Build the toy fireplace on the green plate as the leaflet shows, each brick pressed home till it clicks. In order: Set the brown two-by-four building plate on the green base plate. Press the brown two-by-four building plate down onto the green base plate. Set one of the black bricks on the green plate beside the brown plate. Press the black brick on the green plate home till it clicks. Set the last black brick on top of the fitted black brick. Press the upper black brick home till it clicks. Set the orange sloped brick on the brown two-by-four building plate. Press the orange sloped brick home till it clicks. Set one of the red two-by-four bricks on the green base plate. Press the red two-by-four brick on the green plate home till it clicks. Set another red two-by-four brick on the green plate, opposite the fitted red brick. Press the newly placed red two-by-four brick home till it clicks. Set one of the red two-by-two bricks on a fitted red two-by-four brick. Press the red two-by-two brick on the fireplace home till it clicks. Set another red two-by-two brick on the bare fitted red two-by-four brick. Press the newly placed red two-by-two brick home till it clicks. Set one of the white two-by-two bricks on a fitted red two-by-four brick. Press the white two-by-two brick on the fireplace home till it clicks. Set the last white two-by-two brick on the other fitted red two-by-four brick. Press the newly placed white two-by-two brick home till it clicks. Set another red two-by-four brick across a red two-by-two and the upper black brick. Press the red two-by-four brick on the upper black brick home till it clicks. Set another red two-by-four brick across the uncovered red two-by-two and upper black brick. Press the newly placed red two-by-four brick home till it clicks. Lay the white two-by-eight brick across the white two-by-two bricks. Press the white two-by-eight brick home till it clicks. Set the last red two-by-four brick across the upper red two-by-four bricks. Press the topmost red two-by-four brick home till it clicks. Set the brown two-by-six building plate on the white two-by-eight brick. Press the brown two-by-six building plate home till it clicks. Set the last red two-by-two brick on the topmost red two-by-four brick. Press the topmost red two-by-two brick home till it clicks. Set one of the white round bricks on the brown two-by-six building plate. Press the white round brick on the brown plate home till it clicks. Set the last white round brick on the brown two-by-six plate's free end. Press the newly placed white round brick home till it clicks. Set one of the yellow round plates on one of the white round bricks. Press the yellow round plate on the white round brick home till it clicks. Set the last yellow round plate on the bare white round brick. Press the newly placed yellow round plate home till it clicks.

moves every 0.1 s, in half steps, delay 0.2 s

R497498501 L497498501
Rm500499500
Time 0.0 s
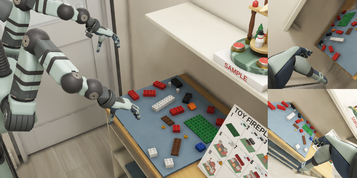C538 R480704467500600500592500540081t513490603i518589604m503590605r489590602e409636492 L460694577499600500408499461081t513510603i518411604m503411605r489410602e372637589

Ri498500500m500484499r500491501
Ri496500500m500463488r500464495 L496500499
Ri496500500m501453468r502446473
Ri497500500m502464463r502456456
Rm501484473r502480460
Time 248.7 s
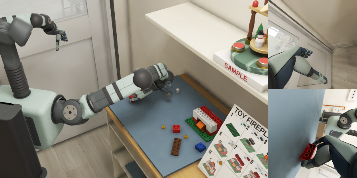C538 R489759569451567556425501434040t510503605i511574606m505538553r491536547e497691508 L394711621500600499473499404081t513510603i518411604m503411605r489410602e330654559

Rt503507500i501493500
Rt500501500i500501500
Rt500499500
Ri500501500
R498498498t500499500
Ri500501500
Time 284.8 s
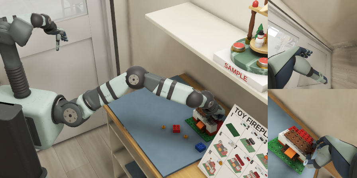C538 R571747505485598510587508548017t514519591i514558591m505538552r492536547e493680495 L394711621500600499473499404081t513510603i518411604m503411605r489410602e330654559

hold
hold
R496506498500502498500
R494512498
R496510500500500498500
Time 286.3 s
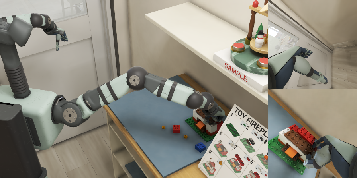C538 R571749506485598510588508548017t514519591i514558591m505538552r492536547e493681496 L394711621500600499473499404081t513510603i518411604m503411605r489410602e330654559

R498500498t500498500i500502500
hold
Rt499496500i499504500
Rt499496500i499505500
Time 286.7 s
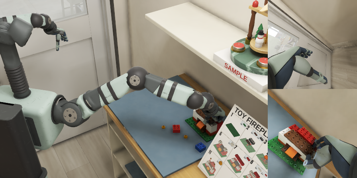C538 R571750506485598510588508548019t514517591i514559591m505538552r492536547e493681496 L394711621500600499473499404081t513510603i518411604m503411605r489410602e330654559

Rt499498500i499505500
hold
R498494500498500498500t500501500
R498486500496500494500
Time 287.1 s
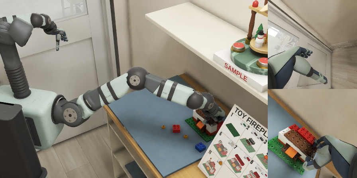C538 R571750506485598510588508548024t513513591i514563591m505538552r492536547e493681496 L394711621500600499473499404081t513510603i518411604m503411605r489410602e330654559

R496476500494500490500m500499502r500499502
R494466502492498486500i500499500m500499505r500499504
R496460508490498484500r500499505
R498464516490500484500m500500505r500499505
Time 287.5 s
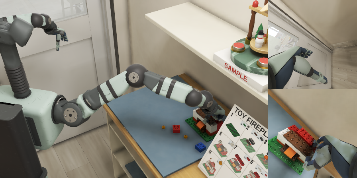C538 R571747506489599507588506547024t513514591i513565591m505538553r492536547e492678499 L394711621500600499473499404081t513510603i518411604m503411605r489410602e330654559

R500476516494500488500m500500505r500499504
R498490508m500500505r500499503
Rt500501499
Rr500500501
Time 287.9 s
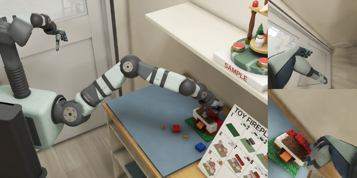C538 R571741508499600501588500548023t513514591i513564591m505537558r492534553e487674507 L394711621500600499473499404081t513510603i518411604m503411605r489410602e330654559

hold
hold
hold
hold
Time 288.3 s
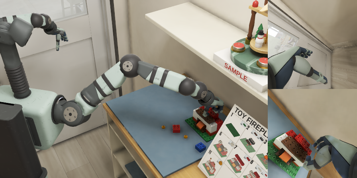C538 R572741508500600501588499548022t513515590i513564591m505537562r492534555e487673507 L394711621500600499473499404081t513510603i518411604m503411605r489410602e330654559

hold
R498498504t500497500i500502500
R500500510t499494501i499505500
R504502522t499491504i499509504
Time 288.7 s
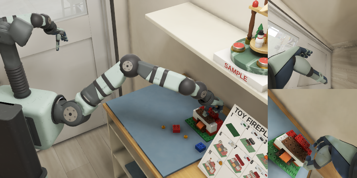C538 R572741508500600501588500548022t513515590i513564591m505537562r492534555e487673507 L394711621500600499473499404081t513510603i518411604m503411605r489410602e330654559

R506504530t500489508i500510508
R506506536t500490510i500509510
R506506534i500504507
R504504524i500504504
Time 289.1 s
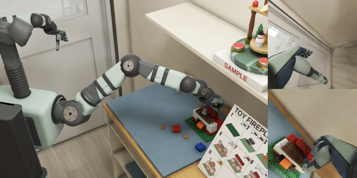C538 R573741514500600501588500548038t513505596i513575597m505537562r492534555e487674509 L394711621500600499473499404081t513510603i518411604m503411605r489410602e330654559

R502502514500500500500
R500508506t500499501
R498516500
R498522498
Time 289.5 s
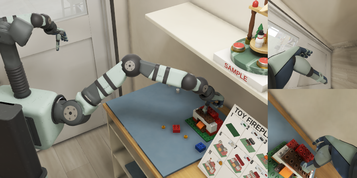C538 R574743519500600501588500548045t512500602i513580603m505537562r492534555e488676511 L394711621500600499473499404081t513510603i518411604m503411605r489410602e330654559

R498524498
R496528496t499500500
R498538496t501500500
R500538496
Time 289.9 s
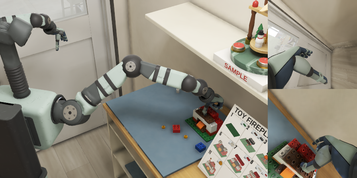C538 R574746519500600500588500548047t511499602i513580603m505537562r492534555e489677512 L394711621500600499473499404081t513510603i518411604m503411605r489410602e330654559

R502536494
R502516492
R502494492t504500501
R502486494
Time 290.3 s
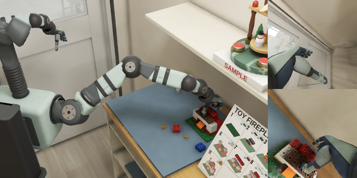C538 R574746520499600499588501548047t510499601i513580603m505537562r492534555e490679512 L393711621500600499473499404081t513510603i518411604m503411605r489410602e330654559

R498482498
R494480498t498500500
Rt499500500
R496494498
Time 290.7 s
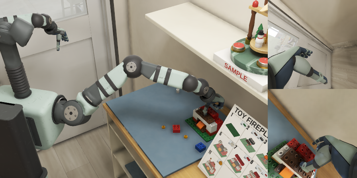C538 R575744519499600500588500548047t513499602i513580603m505537562r492534555e489677511 L395711621500600499473499404081t513510603i518411604m503411605r489410602e330654559

hold
hold
hold
R496494504
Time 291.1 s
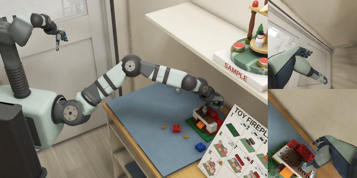C538 R574743519500600501588500548047t512499602i513580603m505537562r492534555e488676511 L394711621500600499473499404081t513510603i518411604m503411605r489410602e330654559

R494492510
R494494512
R496498512
R498504506
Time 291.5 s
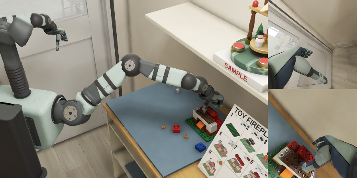C538 R574743520500600501588500548047t512499602i513580603m505537562r492534555e488676512 L394711621500600499473499404081t513510603i518411604m503411605r489410602e330654559

R498512502
R496520498
R496526498
R496530498t499500500
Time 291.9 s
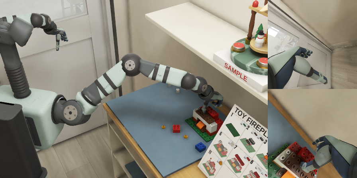C538 R574745522500600501588500548047t512499602i513580603m505537562r492534555e488676513 L394711621500600499473499404081t513510603i518411604m503411605r489410602e330654559

R500538496e512524512
R504540494t499501500e510522510
R504536492
R504512490t501501500
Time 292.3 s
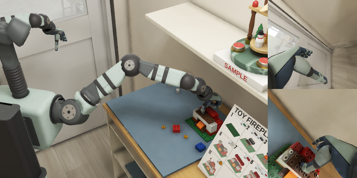C538 R573746523500600500588500548047t511498602i513580603m505537562r492534555e489678514 L393711621500600499473499404081t513510603i518411604m503411605r489410602e330654559

R504490490
R502480494t500501501
R498474496t498502500
R494478498t500501500
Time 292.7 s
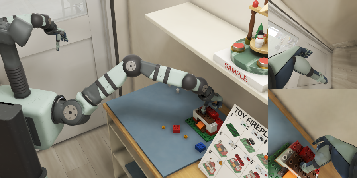C538 R574746522498600500588501547047t513499602i513580603m505537562r492534555e489678514 L395711621500600499473499404081t513510603i518411604m503411605r489410602e330654559

R494486500t501500500
Rt501499500
hold
hold
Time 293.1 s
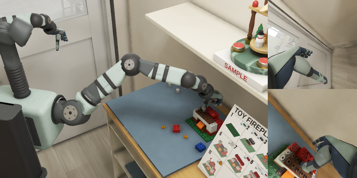C538 R574742522500600501588500548046t512500602i513580603m505537562r492534555e488676513 L394711621500600499473499404081t513510603i518411604m503411605r489410602e330654559

hold
hold
Rt500499501i501501501m500500504
Rt500496502i503504502m499503519
Rt500493501i505507501m499522536
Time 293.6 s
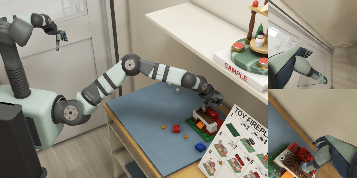C538 R574743522500600501588500548047t512499602i513580603m505537562r492534555e487676513 L394711621500600499473499404081t513510603i518411604m503411605r489410602e330654559

Rt500493500i505506500m500544537
Rt500494499i505504499m501548523
Rt500497500i503502500m501534507
Rm501516500
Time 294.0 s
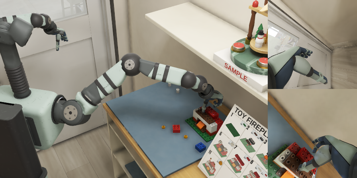C538 R574743522500600501588500548060t512494604i516586605m504546591r492534555e488676514 L394711621500600499473499404081t513510603i518411604m503411605r489410602e330654559

hold
Rm500502500
R496494498t500506501i500498500m500498500
R494472498t500509501i500495501m500494500
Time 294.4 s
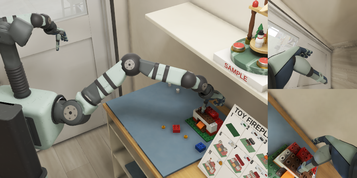C538 R574743522500600501588500548081t512489603i520589604m505589605r492534555e488676514 L394711621500600499473499404081t513510603i518411604m503411605r489410602e330654559

R486452496500504500500t500511501i500493501m500491500
R464454490500512500500t500511500i500491500m500490500
R440468485500522500500t500511500i500490500m500489500
R414482479500532498500t500511500i500489500m500489500
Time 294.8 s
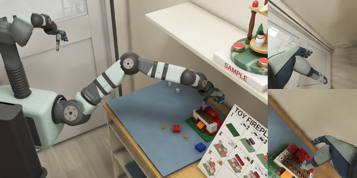C538 R573738521500600501588500547073t512498604i520584605m505584605r492534555e486674513 L394711621500600499473499404081t513510603i518411604m503411605r489410602e330654559

R394496475500538498500t500505500i500489500m500489500
R386518473500542500500t500504500i500495500m500495500
R390540471500542502500t500501500i500499500m500499500e425498573
R408562473500536502500t501509499i500498500m500498499e449516564
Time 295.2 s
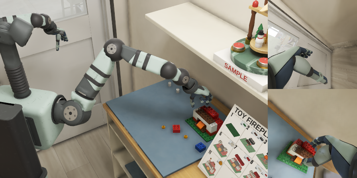C538 R556734517501600501596499526048t512510605i520571605m505571605r492534555e469664525 L394711621500600499473499404081t513510603i518411604m503411605r489410602e330654559

R430574479500526502500t501500500i500498500m500498500e474526550
R456568488500516500500t500504500i500497500m500497500
R480548494t500497500i500499500m500499500
R492524496500502502500
